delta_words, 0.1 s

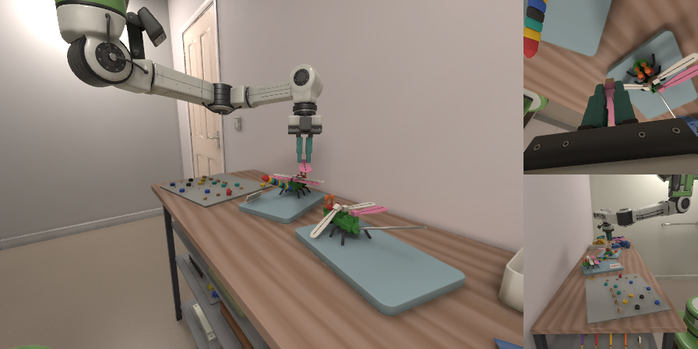R 122 117 692, -2 99 -16, 99 0 -11, 15. Base. Camera 325, 0 23 97, 100 1 0

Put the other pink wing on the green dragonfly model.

R right 27 up 5 near 39 cw 12 close 4
